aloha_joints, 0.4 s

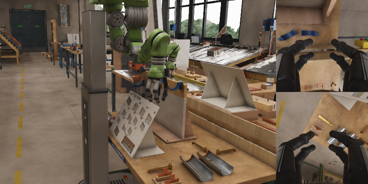R joints 97 -23 86 50 119 149 -14, 31 -591 359, 0 0 -100, 82 57 0, 33, tips 18 -24 146, 18 25 147, -18 24 147, -18 -24 146. L joints 1 9 41 56 104 156 19, 517 237 276, -18 14 -97, 2 99 14, 40, tips 19 28 146, 18 -28 146, -18 -27 147, -18 28 146. Torso joints 835. Base. Camera -481 -1612 647, 37 90 -22, 93 -38 2
[0.010, 0.156, 0.710, 0.978, 1.810, 2.725, 0.328, 0.31, 0.019, 0.028, 0.146, 0.018, -0.028, 0.146, -0.018, -0.027, 0.147, -0.018, 0.028, 0.146, 1.701, -0.401, 1.508, 0.874, 2.071, 2.609, -0.240, 0.26, 0.018, -0.024, 0.146, 0.018, 0.025, 0.147, -0.018, 0.024, 0.147, -0.018, -0.024, 0.146, 0.835, 0.000, 0.000, 0.000]

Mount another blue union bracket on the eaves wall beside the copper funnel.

[0.005, 0.248, 0.444, 1.068, 2.016, 2.494, 0.512, 0.32, 0.019, 0.028, 0.146, 0.018, -0.028, 0.146, -0.018, -0.028, 0.146, -0.018, 0.028, 0.146, 1.702, -0.400, 1.507, 0.873, 2.072, 2.608, -0.240, 0.26, 0.018, -0.025, 0.146, 0.018, 0.025, 0.147, -0.018, 0.024, 0.147, -0.018, -0.024, 0.146, 0.835, 0.000, 0.000, 0.000]
